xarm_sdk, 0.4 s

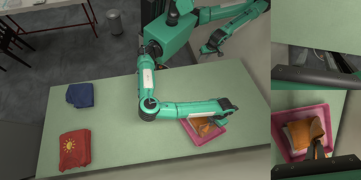R 650 -256 142, 25 -9 -96, 92 -29 27, 7. L 330 114 162, 0 1 -100, -58 -82 -1, 49. Base. Camera 450 -642 947, -34 23 -91, 68 73 -6
right.set_servo_cartesian([650.0, -256.4, 141.9, 164.6, 0.4, 72.4])
right.set_gripper_position(53)
left.set_servo_cartesian([329.6, 113.7, 162.5, -179.7, 0.3, -35.2])
left.set_gripper_position(377)
base.move(0.0, 0.0, 0.0)

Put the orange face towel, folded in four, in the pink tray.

right.set_servo_cartesian([621.7, -247.6, 121.7, 159.6, 0.4, 72.2])
right.set_gripper_position(51)
left.set_servo_cartesian([329.7, 113.6, 162.5, -179.7, 0.3, -35.2])
base.move(0.1, 0.1, 0.0)
